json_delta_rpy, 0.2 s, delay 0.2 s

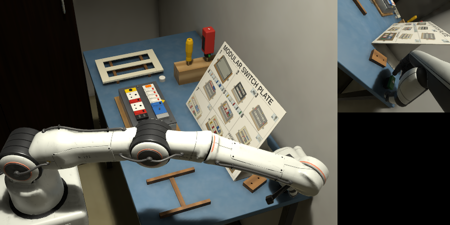R 817 -146 38, 36 9 -93, -3 100 8, 38, tips 21 25 177, 22 107 178, 8 62 105, -14 57 94, -31 55 84. Base. Camera 189 -878 1155, 23 70 -67, 95 -31 -1

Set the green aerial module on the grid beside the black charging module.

{}
